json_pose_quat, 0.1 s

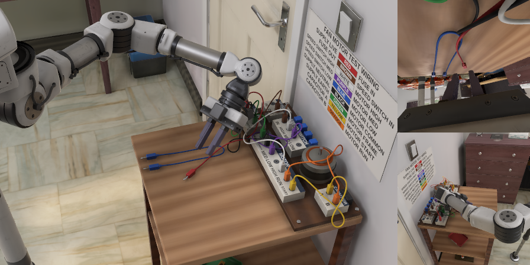R 627 -162 875, -74 -18 -65, 25 -97 0, 24. Base. Camera 80 -944 1802, 41 61 -68, 83 -56 -1
{"arm": {"position": [0.627, -0.162, 0.875], "rotation": [0.050, 0.901, 0.114, -0.415], "gripper": 0.024}, "base": [0.000, 0.000, 0.000]}

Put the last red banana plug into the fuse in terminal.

{"arm": {"position": [0.622, -0.164, 0.874], "rotation": [0.050, 0.902, 0.113, -0.414]}}
